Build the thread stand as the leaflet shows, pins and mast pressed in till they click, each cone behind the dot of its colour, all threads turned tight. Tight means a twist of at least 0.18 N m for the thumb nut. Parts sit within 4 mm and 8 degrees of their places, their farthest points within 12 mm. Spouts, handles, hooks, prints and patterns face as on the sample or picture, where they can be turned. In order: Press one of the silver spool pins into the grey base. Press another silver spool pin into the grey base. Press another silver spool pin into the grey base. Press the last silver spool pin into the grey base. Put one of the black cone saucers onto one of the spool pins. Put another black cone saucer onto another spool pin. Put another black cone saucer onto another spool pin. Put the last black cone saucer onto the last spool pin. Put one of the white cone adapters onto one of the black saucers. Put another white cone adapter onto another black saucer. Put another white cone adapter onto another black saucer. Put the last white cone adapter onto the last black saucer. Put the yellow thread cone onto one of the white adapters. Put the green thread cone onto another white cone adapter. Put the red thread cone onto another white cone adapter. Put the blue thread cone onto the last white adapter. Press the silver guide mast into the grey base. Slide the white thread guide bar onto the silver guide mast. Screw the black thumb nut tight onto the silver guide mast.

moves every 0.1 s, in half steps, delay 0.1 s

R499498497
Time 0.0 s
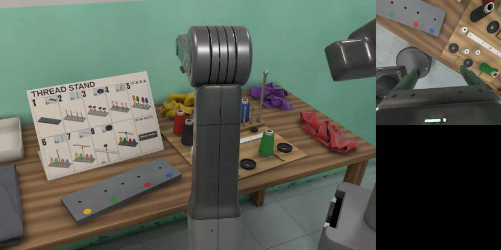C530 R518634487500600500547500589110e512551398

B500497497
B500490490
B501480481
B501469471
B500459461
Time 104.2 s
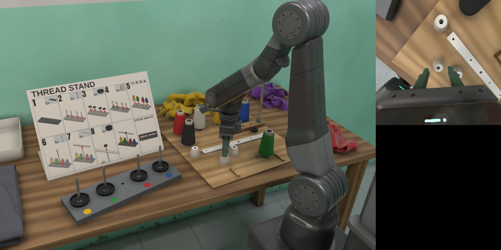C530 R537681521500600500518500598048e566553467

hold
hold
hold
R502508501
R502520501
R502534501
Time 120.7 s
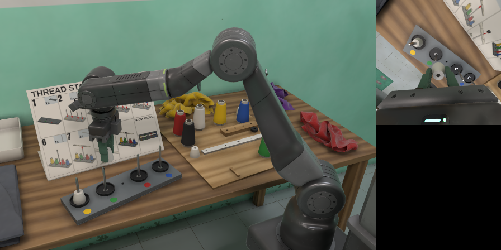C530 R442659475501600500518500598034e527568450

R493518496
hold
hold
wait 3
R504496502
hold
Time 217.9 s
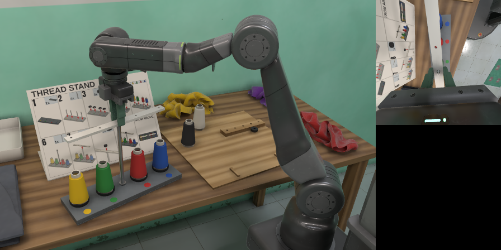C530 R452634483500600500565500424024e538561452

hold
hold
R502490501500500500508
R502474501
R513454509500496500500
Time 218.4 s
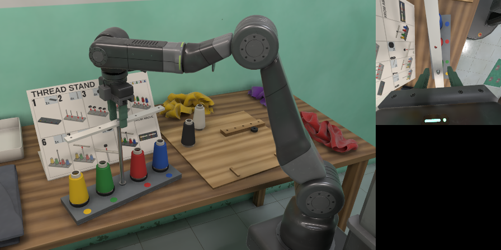C530 R452633483500600500565500424046e538561452

R535436524500490500500
R559440543500482500500
R578464558500476500500
R586492565500472500500
R587508566500472500500
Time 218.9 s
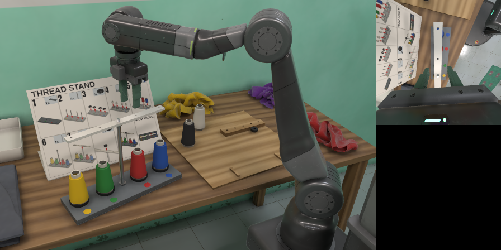C530 R463621492500600500574500433046e547557454

R587516566500472500500
R587522566500472500500
R587526566501472498500
R586530565501472498500
R586530565500472500500
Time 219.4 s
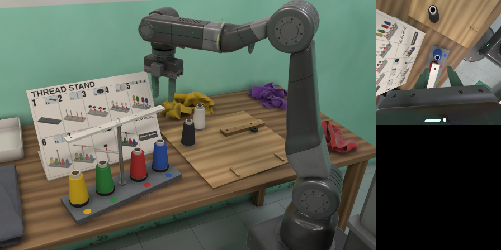C530 R485626510500600500589500454046e560552457

R586530565500472500500
R586530565502472501500
R586530565503472499500
R586530565501472498500
R586530565501472498500
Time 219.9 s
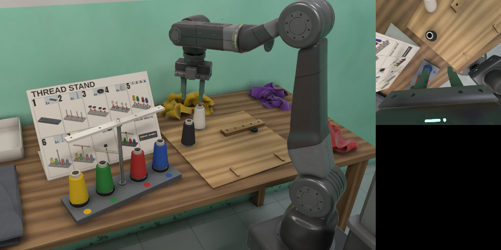C530 R508634527499600500598501479046e567551460

R584530564500472500500
R584530564500472500500
R584532564501472498500
R586530565501472498500
R584530564503472499500
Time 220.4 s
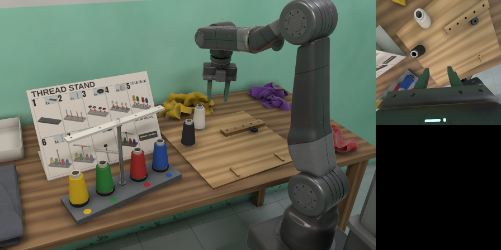C530 R530643545500600499600500505046e570552468

R584532564502472501500
R582536563500474500500
R580542562501474498500
R578550558501474498500
R575556554501476498500
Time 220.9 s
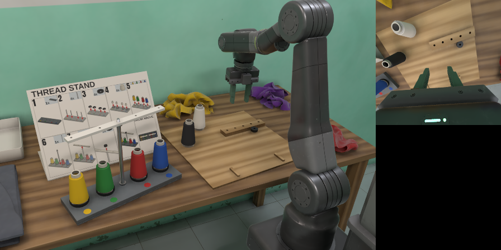C530 R552653562500600499595501530046e572556481

R568566551503478499500
R558576545502480501500
R547586535500484500500
R534594525501488498500
R522582514503492499500
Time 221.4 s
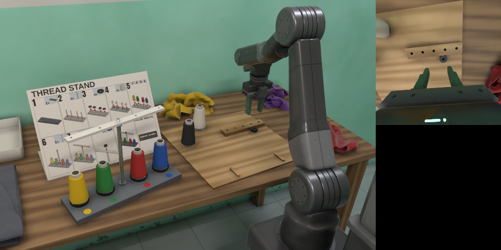C530 R568669575499600499588501547046e574564498

R509558505
R503532499
R499514497
hold
hold
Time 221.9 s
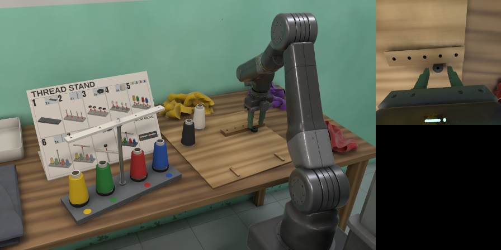C530 R572686578500600500586500551046e574569506

hold
hold
hold
R497498496
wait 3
R500510500
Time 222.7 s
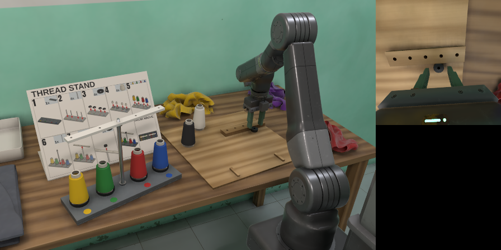C530 R572686578500600500586500551046e573569505

R500522500
R501528498
R501524498
R501512498
hold
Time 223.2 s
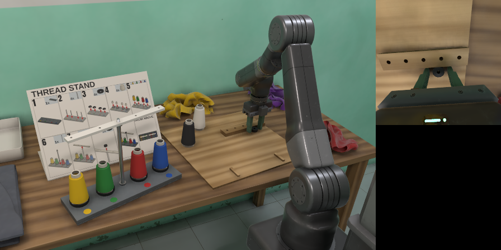C530 R572692578500600500586500551046e573571508

hold
R501498498500500500476
hold
hold
hold
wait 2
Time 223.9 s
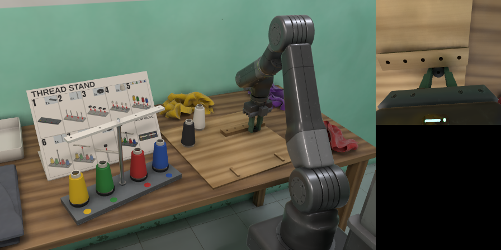C530 R572692578500600500586500551028e573571509

hold
R499500497500500500493
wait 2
R499484497
R499464497
R496432495500498500500
R490408493500496500500
R483396486500492500500
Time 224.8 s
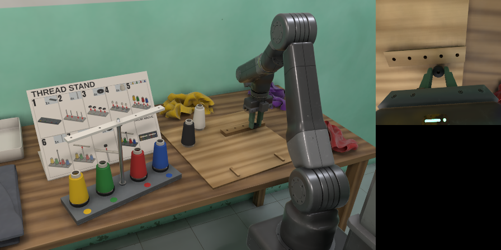C530 R571685577500600500586500551028e574568505

R474398477500488500500
R462402470500482500500
R452408463500478500500
R443418453500474500500
R437428448500472500500
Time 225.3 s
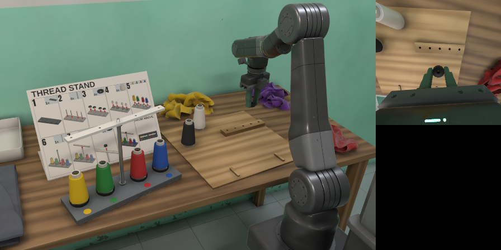C530 R563658571500600500578500562028e574559488

R430438444498468499500
R425448441498466499500
R422456437499464502500
R422462435499464502500
R420466434500462500500
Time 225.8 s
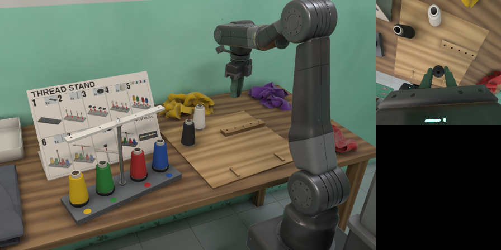C530 R544642556500600500556500583028e572553473

R418470433500462500500
R417470435499462502500
R419470436499462502500
R419470436499462502500
R418470433499462502500
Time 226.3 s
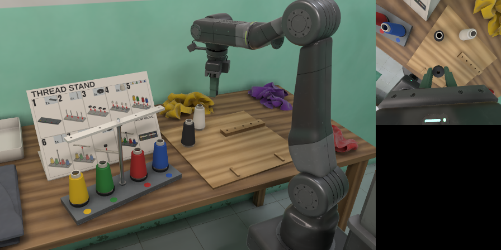C530 R522634539500600500524500597028e570551463

R418470433500462500500
R419470436500462500500
R419470436499462502500
R419470436499462502500
R419470436499464502500
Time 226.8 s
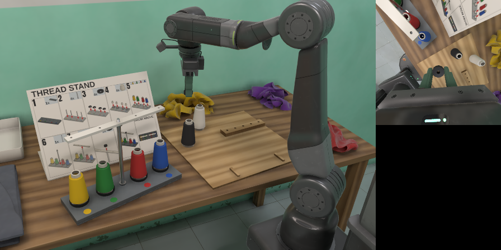C530 R500626521500600500489500599028e566551458

R419470436498464499500
R419472436498462499500
R420474434499462502500
R420478434499462502500
R422482435499462502500
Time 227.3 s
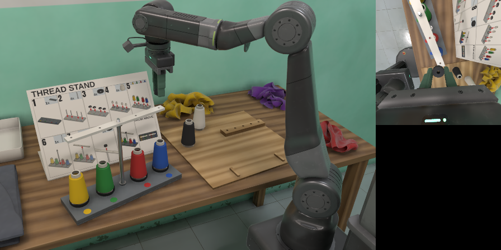C530 R478619504501600500455500589028e556553456

R419492436500462500500
R421504436500464500500
R430528444499468502500
R442548455499472502500
R467550473499482502500
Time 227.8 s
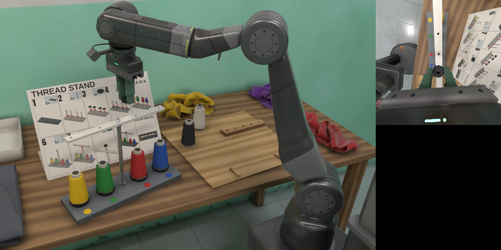C530 R456619487501600500428500570028e542559453

R488540489
R502520496
R503506499
hold
hold
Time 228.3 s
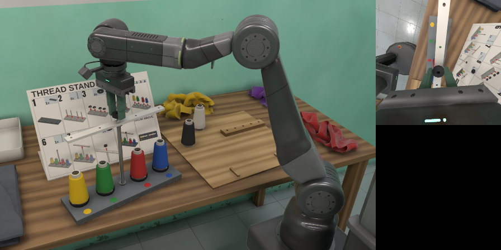C530 R452628483500600500423500564028e538560452

hold
R504498500
R506498501
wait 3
R503500499
R501504498
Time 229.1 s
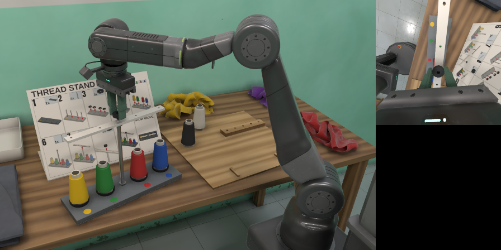C530 R452628483500600500423500564028e539560452

R501506498
R502508501
R502506501
R503498499
hold
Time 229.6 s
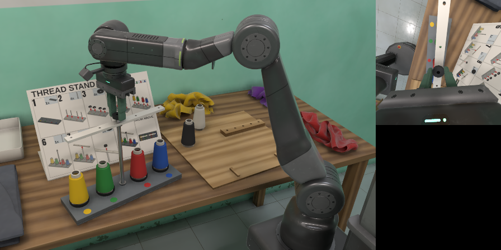C530 R452629483500600500423500564028e538560452

hold
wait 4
R502500501
R504504502
R504506502
R502508501
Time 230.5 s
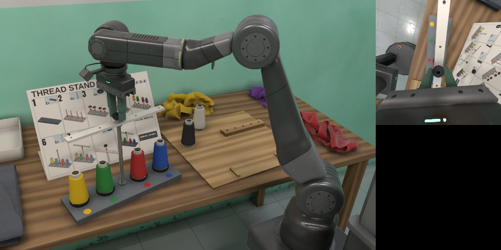C530 R452629483500600500423500564028e538560452

R502504501
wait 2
R502502501500500500490
hold
R502502501500516500500
R502502501500556500500
R502502501500592500500
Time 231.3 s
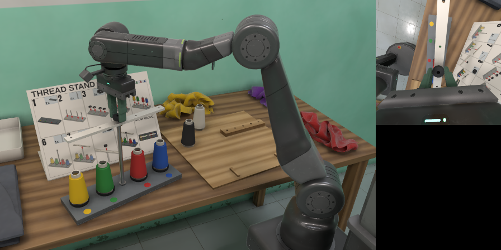C530 R452630484500600500426500567028e538561452

R502502501500606500500
R502502501500610500500
R502502501500610500500
R502502501500610500500
R502502501500610500500
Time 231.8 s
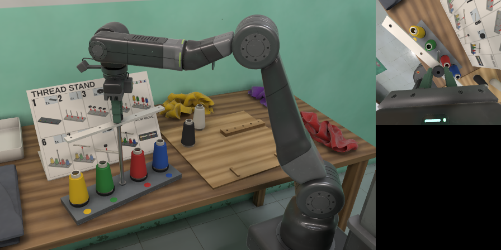C530 R452630483500600500508500600028e538561452

R502502501500610500500
R502502501500608500500
R502500501500608500500
R502500501500610500500
R502500501501610498500
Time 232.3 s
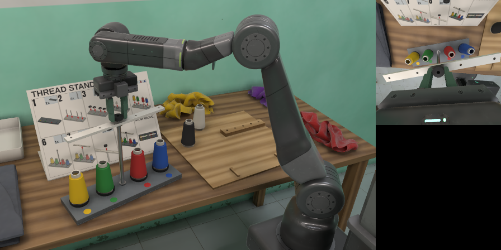C530 R452630483500600500588500547028e539560452

R502500501501608498500
R502500501500608500500
R502500501500608500500
R502500501500608500500
R502500501500608500500
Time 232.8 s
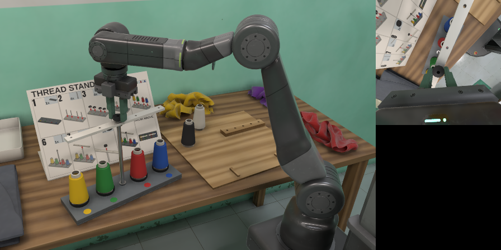C530 R452630483500600500587500451028e538560452

R502500501500608500500
R502500501500608500500
R502500501500592500510
R502502501500550500509
R502502501500516500500
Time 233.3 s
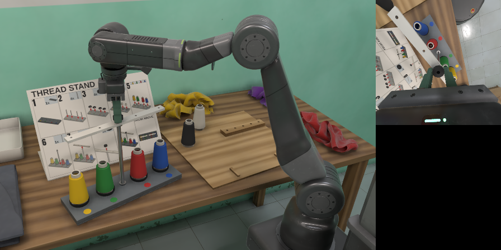C530 R452630483500600500511500401028e538561452

hold
hold
hold
R503496499499482502500
R503498499500444500500
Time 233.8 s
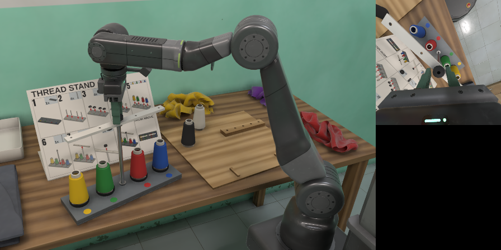C530 R452631484500600500503500400037e538561452

R503498499500410500500
R503498499500396500500
R503498499500394500500
R503498499500394500500
R503498499500394500500
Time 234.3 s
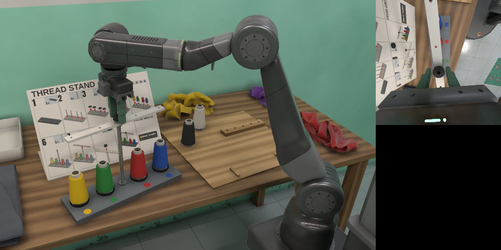C530 R452631484500600500571500430037e538561452

R503498499499394502500
R503500499500394500500
R502500501500394500500
R502498501500394500500
R503498499500396500500
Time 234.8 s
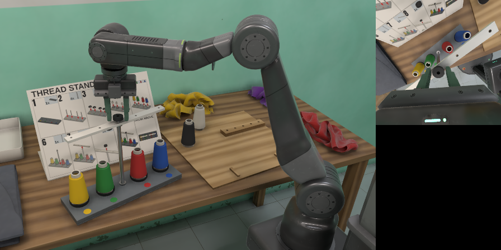C530 R452631484500600500598500520037e538561452

R503498499500396500500
R503498499500394500500
R502498501500394500500
R503498499500394500500
R503500499500394500500
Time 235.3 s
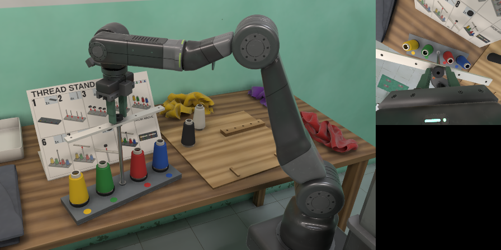C530 R452631484500600500538500592037e538561452

R503500499500394500500
R503498499500394500500
R503498499500394500500
R502498501500394500500
R502498501500396500500
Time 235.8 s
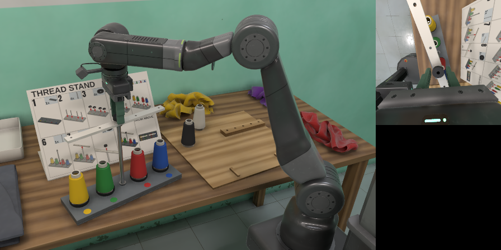C530 R452631483500600500445500583037e538561452

R503498499500396500500
R503498499500394500500
R503498499500394500500
R503498499499394502500
R503498499499394502500
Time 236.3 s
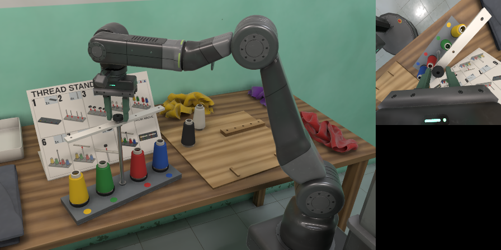C530 R452631484501600500400501501037e538561452

R502498501500394500500
R502500501502394501500
R503500499500394500500
R503498499500412500500
R503498499500452500500
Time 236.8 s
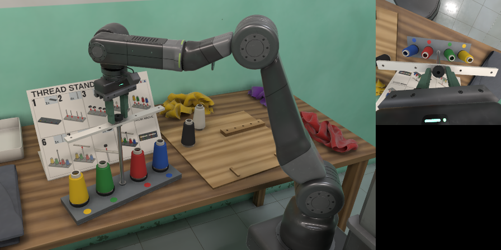C530 R452631484500600500443500418037e538561452

R503498499499484502500
hold
hold
R502498501500502500463
hold
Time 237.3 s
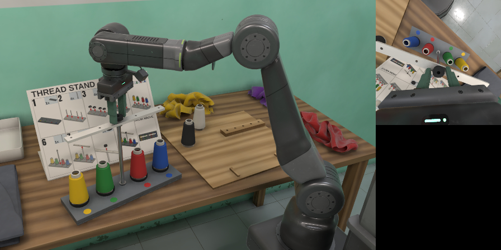C530 R452631484500600500463500407037e538560452

hold
hold
hold
hold
R503498499500516500500
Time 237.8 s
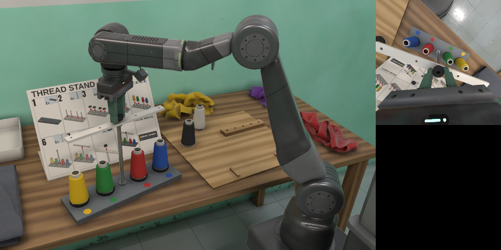C530 R452631484500600500462500407028e538561452

R503498499500556500500
R503498499500590500500
R503498499500602500500
R503498499500604500500
R503498499500606500500
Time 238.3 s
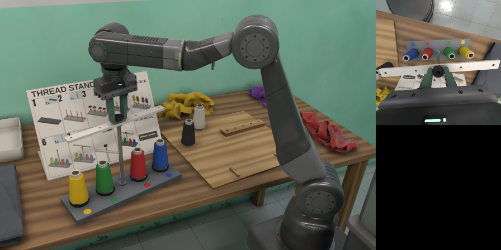C530 R452631484500600500419500441028e538561452

R503498499500606500500
R503498499500606500500
R503498499500606500500
R503498499500606500500
R501498498500606500500
